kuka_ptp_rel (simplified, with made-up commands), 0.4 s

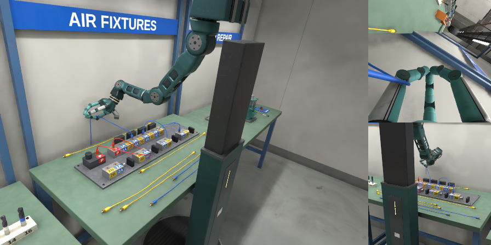R joints -6 28 65 35 -84 -77, 559 252 216, 13 96 -24, 4 24 97, 3, tips 0 -10 152, 8 5 153, -8 5 153. Torso joints 832. Base. Camera -463 875 730, 50 -76 -41, -80 -59 12

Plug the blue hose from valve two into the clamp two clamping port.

PTP_REL {A1 -3.68, A2 1.71, A3 0.79, A4 -0.58, A5 -0.69, A6 3.37}
GRIP(2.2)
